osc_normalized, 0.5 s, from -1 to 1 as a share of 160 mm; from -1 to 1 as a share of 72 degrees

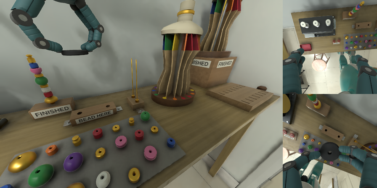R 450 35 960, 0 1 -100, 60 -80 0, 42, tips 0 -31 130, 12 28 131, -12 28 131. L 339 321 1127, 1 -1 -100, 0 -100 1, 126, tips 0 75 145, 12 -74 147, -12 -74 147. Base. Head -19 27. Camera 186 -30 971, 84 -29 -45, -32 -95 0

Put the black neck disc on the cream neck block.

[0.112, -0.591, 0.461, 0.000, 0.000, 0.000, 0.56, 0.000, 0.000, 0.000, 0.000, 0.000, 0.000, 0.000, 0.000, 0.000, 0.000, 0.000, 0.000, 0.000, 0.000, 0.000, -1.00, 0.000, 0.000, 0.000, 0.000, 0.000, 0.000, 0.000, 0.000, 0.000, 0.000, 0.000, 0.000, 0.000, 0.000]
